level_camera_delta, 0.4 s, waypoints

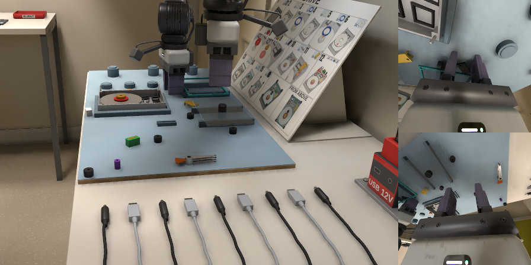R 45 211 750, 0 100 0, -2 0 -100, 41. L -55 324 1029, 0 100 0, -35 0 94, 31. Base. Camera 347, 1 40 92, 100 -3 0

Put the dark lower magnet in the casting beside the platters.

R500500500500500500500 L500500500500500500469 B500500500
